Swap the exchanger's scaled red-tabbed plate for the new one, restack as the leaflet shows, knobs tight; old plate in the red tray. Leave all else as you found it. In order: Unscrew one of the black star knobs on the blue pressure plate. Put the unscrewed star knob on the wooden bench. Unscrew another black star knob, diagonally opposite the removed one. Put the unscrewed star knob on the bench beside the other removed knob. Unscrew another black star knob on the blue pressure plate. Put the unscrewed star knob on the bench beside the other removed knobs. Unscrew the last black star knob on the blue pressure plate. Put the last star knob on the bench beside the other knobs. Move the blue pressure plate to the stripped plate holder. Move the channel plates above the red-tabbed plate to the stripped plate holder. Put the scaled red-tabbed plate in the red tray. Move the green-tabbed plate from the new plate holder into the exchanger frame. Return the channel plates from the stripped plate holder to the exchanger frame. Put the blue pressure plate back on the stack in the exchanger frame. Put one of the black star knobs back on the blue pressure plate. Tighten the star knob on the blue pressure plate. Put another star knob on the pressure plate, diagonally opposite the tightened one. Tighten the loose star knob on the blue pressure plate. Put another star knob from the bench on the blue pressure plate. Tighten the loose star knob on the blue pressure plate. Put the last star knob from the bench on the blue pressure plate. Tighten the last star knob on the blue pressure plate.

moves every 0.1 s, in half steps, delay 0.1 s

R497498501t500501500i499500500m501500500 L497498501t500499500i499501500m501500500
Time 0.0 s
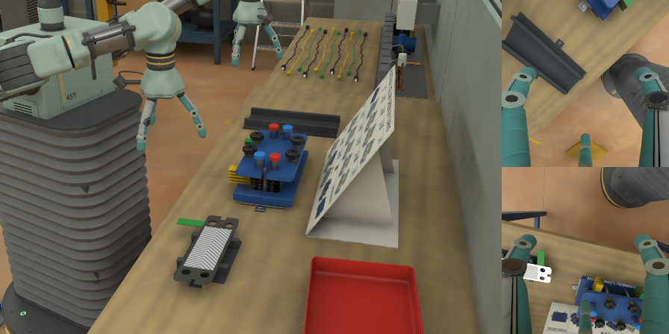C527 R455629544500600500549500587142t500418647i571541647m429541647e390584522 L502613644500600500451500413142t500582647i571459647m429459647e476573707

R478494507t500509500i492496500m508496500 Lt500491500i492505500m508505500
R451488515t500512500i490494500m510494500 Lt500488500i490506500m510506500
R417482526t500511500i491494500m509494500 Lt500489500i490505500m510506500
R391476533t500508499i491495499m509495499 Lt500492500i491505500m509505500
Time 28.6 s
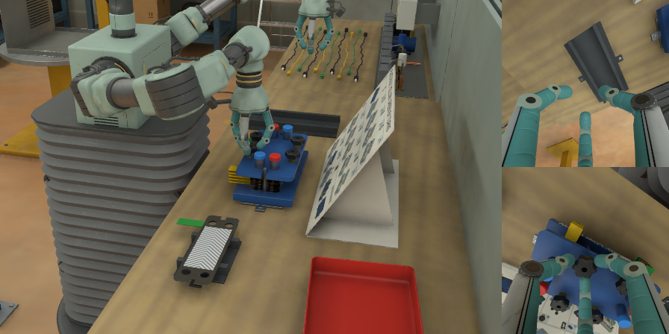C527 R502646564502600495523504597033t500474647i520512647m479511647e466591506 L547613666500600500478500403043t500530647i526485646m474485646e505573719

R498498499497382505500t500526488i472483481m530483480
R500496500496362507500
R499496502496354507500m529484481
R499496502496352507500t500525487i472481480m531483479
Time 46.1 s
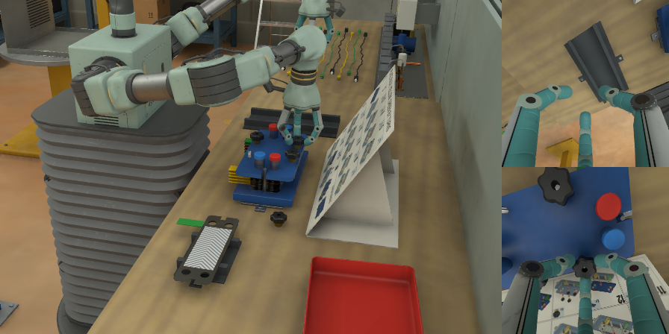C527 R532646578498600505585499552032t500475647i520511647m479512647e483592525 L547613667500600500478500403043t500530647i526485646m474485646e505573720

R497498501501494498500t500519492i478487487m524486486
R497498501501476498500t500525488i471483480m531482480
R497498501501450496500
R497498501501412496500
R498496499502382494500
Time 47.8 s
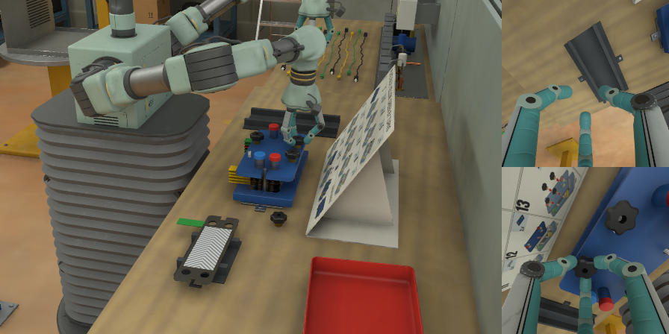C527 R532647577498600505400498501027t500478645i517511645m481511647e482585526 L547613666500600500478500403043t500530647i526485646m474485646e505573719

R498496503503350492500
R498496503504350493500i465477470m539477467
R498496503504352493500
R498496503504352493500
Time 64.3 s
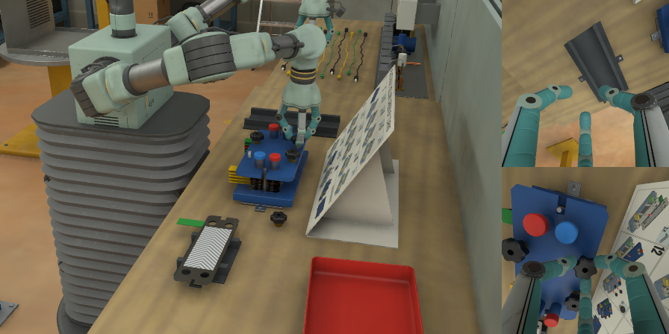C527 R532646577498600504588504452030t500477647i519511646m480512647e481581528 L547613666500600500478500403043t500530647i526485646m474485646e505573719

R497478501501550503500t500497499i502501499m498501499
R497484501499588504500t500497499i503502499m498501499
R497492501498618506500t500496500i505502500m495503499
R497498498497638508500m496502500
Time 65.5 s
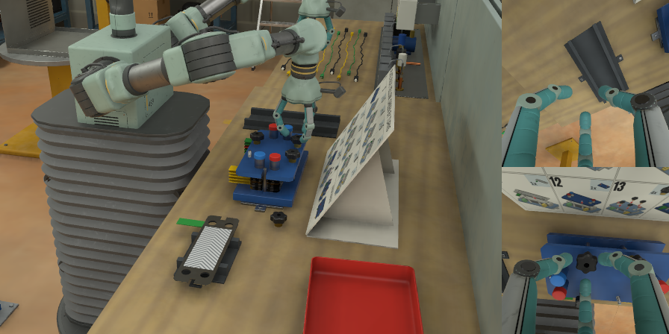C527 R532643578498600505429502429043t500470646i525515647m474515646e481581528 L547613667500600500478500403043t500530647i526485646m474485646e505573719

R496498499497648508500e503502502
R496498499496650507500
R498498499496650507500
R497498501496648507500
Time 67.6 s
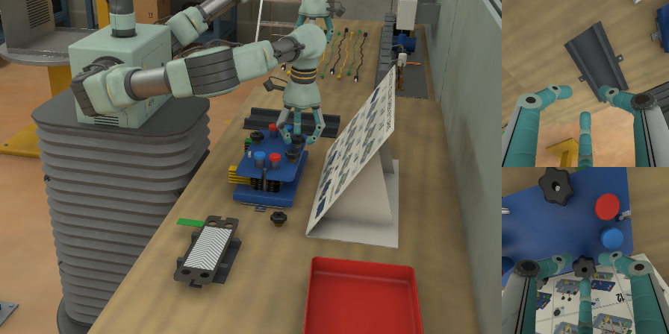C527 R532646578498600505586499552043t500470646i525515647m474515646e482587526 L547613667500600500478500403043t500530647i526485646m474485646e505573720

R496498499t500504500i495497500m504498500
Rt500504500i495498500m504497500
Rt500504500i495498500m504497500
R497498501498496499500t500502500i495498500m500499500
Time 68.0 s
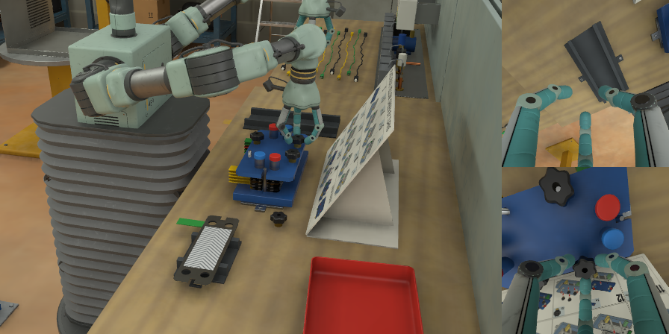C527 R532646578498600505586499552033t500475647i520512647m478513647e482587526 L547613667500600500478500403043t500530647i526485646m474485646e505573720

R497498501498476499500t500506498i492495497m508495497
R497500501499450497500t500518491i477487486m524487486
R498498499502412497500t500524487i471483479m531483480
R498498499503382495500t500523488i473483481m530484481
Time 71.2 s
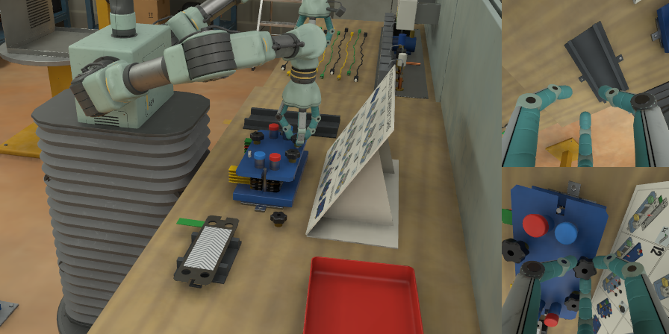C527 R532646578498600504588504452028t500478645i518510646m481512646e481580528 L547613667500600500478500403043t500530647i526485646m474485646e505573720

R496486499502504501500t500508497i489493495m511493495
R496480499502524501500t500499500i500500501m499500500
R494476501499550502500t500498500i501501500m498501500
R494478501498588503500t500497499i502501499m498501499
R496488499497618505500t500496500i502502499m497501500
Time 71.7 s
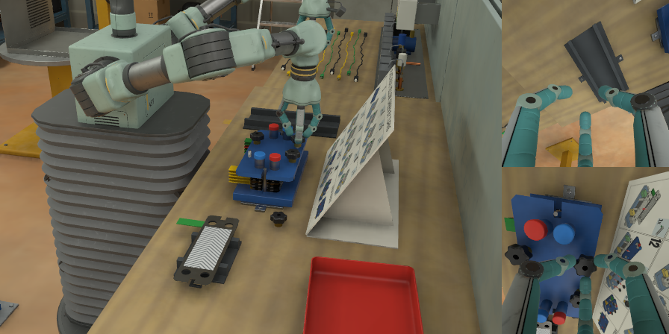C527 R532643578498600504575504434032t500475645i520511646m478513646e480579528 L547613666500600500478500403043t500530647i526485646m474485646e505573720

R498498499497638505500i506503500m496502501
R499500497497646505500t500497501m497502501
R498498499497648505500t500498501m498501500
R497498501497650505500i502501500
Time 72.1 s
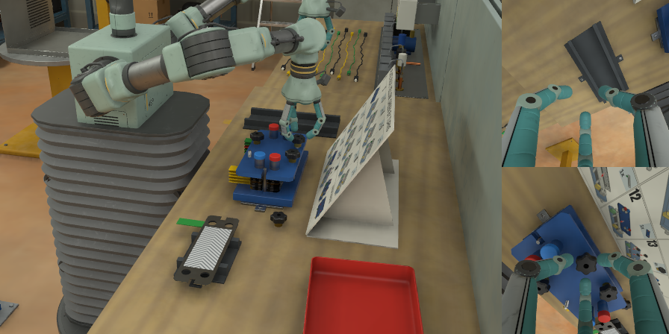C527 R532643578498600504506504400042t500471646i525514646m475515647e480579528 L547613666500600500478500403043t500530647i526485646m474485646e505573719

R496496499497650505500t500499500 L496496499
R496498499495648504500t500499500
R498498499496648502500
R498498499496648502500e502502504
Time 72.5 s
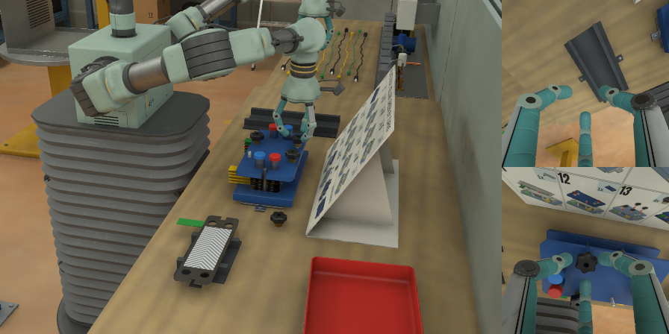C527 R532643578498600503429501429043t500470646i526515646m475515646e481580528 L547613667500600500478500403043t500530647i526485646m474485646e505573720

R498498499498648503500
R497496501498648503500
R497496501498648503500
R497496501496650502500
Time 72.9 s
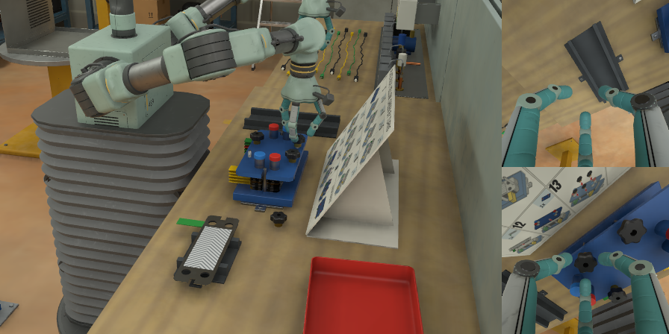C527 R532642578499600502400499505043t500470646i526515646m475515646e481580528 L547613667500600500478500403043t500530647i526485646m474485646e505573719

R497498498496650502500
R496498499497650501500
R496498499497648501500
R497498501497648501500
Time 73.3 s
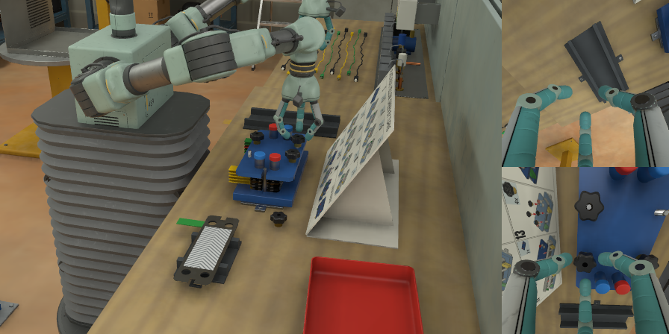C527 R532642578499600501437499578043t500470646i526515646m474515646e481581528 L547613667500600500478500403043t500530647i526485646m474485646e505573719

R498498499499648502500
R497498501499648502500
R498500499500650500500
R498504499498650499500
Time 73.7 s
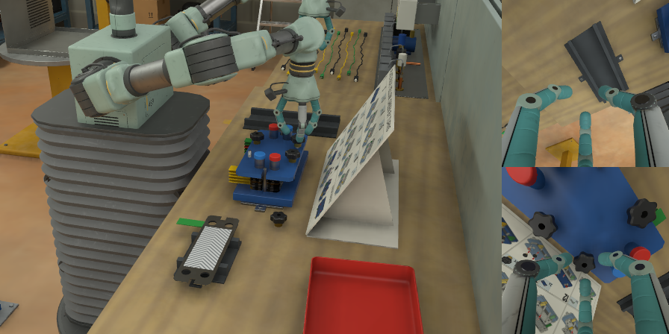C527 R532642578499600501515499599043t500470646i526515646m474515646e482582528 L547613667500600500478500403043t500530647i526485646m474485646e505573719

R497510498498650499500
R496516499498640499500
R496512499500602500500
R497506501500556500500
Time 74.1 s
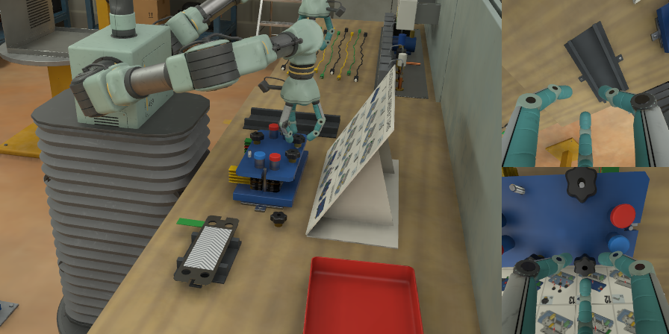C527 R532645578500600500581500559043t500470646i526515646m474515646e482585527 L547613667500600500478500403043t500530647i526485646m474485646e505573719

R498500499
hold
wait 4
R497498498
hold
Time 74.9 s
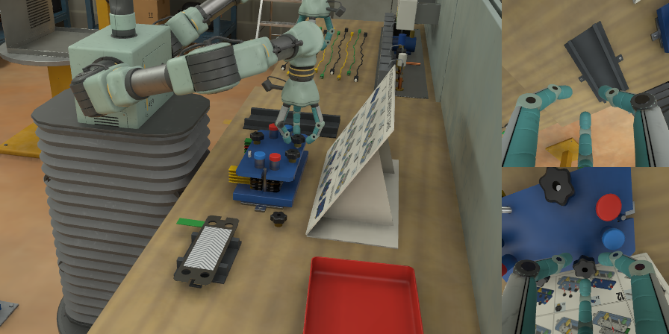C527 R532645578500600500585500552043t500470646i526515646m474515646e483586527 L547613667500600500478500403043t500530647i526485646m474485646e505573719

hold
Rt500504500i496498500m504498500
R497498501
Rt500505500
Rt500504500i496498500m504498500
Rt500504500i496498500m504498500
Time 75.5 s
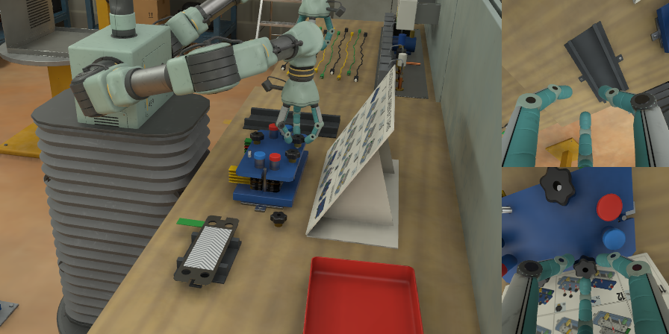C527 R532645578500600500585500552035t500475646i522513646m478513646e483586527 L547613667500600500478500403043t500530647i526485646m474485646e505573719

R498498499500496500500t500505500m501499500
R498498499500476500500t500501500i499500500
R498498499500450500500t500512494i485491492m516491492
R498498499500412500500t500523487i472483481m530483481
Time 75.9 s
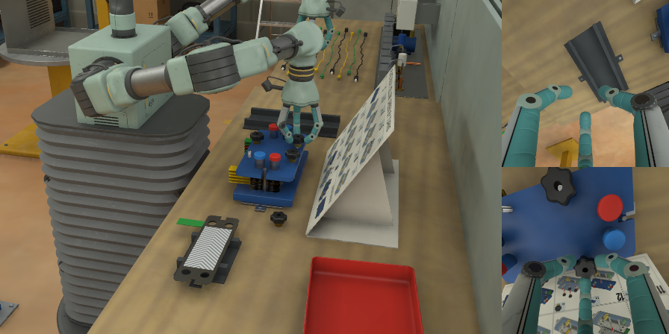C527 R532645578500600500582500557032t500476647i520512647m478512647e483586527 L547613667500600500478500403043t500530647i526485646m474485646e505573719

R497496501500382500500t500524487i472483481
R497496501500362500500t500523488i473484482
R497496501501354498500
R497496501500352500500t500524488i472483481m530484481
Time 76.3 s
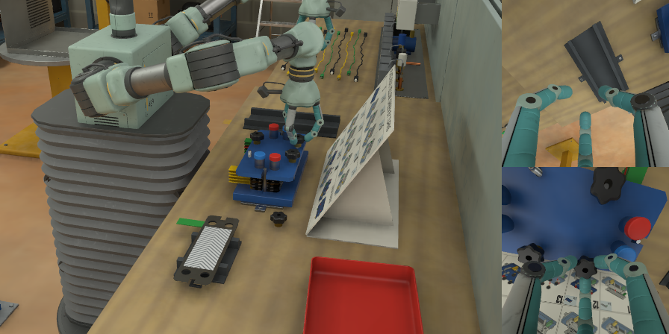C527 R532645577500600500532500595028t500478646i519511645m481511646e482584528 L547613666500600500478500403043t500530647i526485646m474485646e505573719

R497496501500352500500t500527485i468481477m533482476
R499496502500352500500t500529482i465479473m536480472
R499494502500352500500t500531481i464478471m537479470
R497494501500350500500m537479471
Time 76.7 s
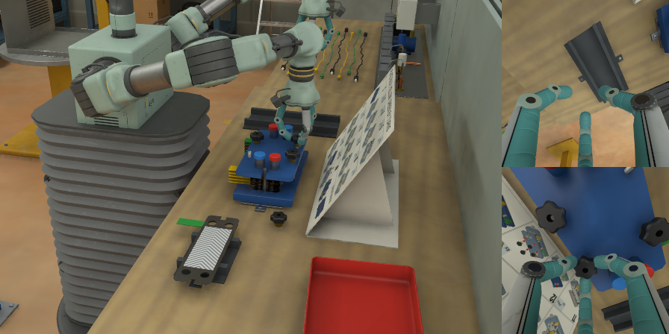C527 R532645577500600500451500587028t500478646i519511645m481511645e482582528 L547613666500600500478500403043t500530647i526485646m474485646e505573719

R497494501500350500500
R497494501500350500500
R497494501500352500500
R497494501501352498500
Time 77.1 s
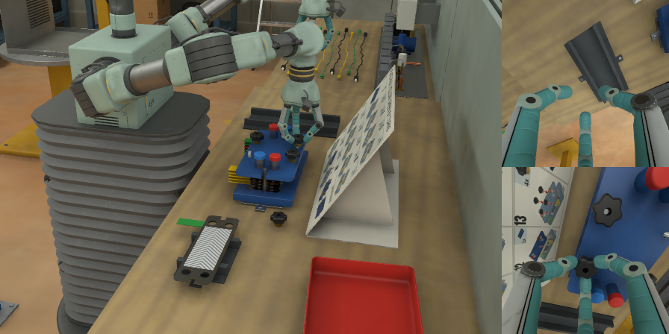C527 R532645577500600500402500522028t500479645i519511645m481511646e481581529 L547613666500600500478500403043t500530647i526485646m474485646e505573719

R497494501500352500500
R497494501500350500500
R497494501500350500500
R497494501500350500500
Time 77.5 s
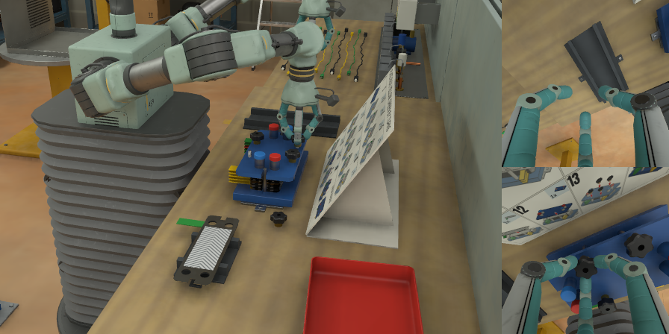C527 R532645578500600500418500442028t500479645i519511645m481511646e481580529 L547613666500600500478500403043t500530647i526485646m474485646e505573720

R497494501500352500500
R497494501500352500500
R497494501500352500500
R497494501500350500500
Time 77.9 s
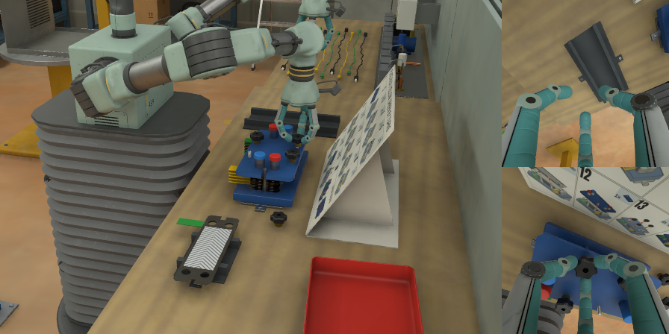C527 R532645578500600500488500401028t500479645i519511645m481511646e481579530 L547613666500600500478500403043t500530647i526485646m474485646e505573720

R497494501500350500500
R497496501500352500500
R498498499500352500500
R498498499500352500500
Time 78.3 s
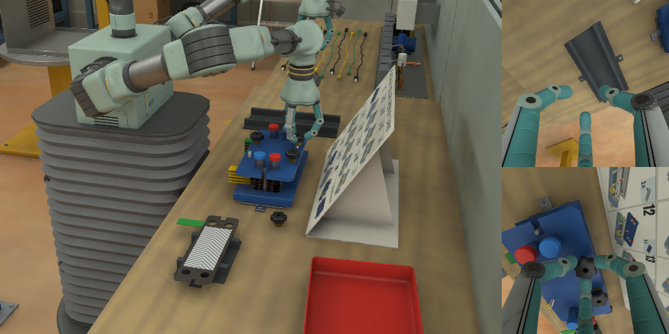C527 R532645578500600500566500425027t500479645i519511645m481512645e480578530 L547613667500600500478500403043t500530647i526485646m474485646e505573719

R498498499500358500500
R498498499500398500500
R497498501500442500500
hold
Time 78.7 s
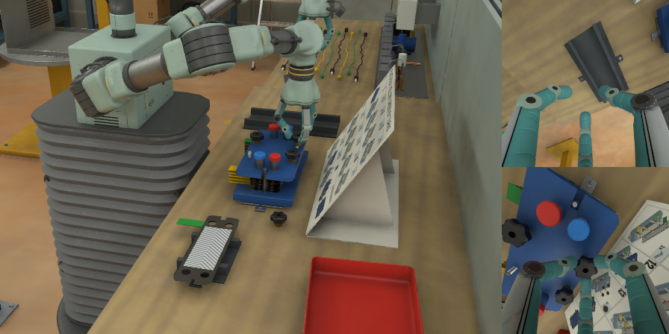C527 R532645578500600500599500487027t500479645i519511645m481512645e480577530 L547613667500600500478500403043t500530647i526485646m474485646e505573719

Rt500528484i465481474m534479474
Rt500523488i471484481m528483481
Rt500522489i473485483m527484483
Rt500518492i477487487m523486487
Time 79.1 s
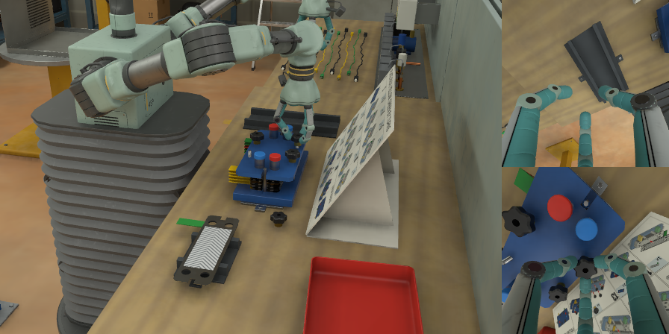C527 R532645578500600500600500492028t500479645i519511645m481511646e480577530 L547613666500600500478500403043t500530647i526485646m474485646e505573719

R497496498t500515494i481489490m519488490
R497486498500504500500t500513494i483490491m517490491
R497472498500510500500t500512495i485491493m516491493
R497454498500514500500t500511495i486492493m514492493
